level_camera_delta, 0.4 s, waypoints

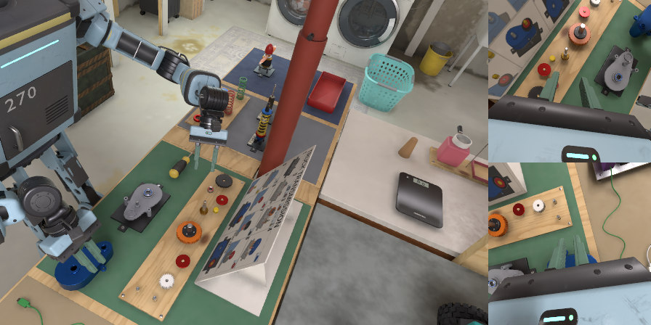R -224 765 364, 46 86 -22, -45 1 -89, 16. L 1 755 698, -2 80 -60, -100 1 4, 40. Base. Camera 884, 12 71 69, 99 -16 0

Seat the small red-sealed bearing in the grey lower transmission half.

R500501501 L528572502511501500500 B500500500
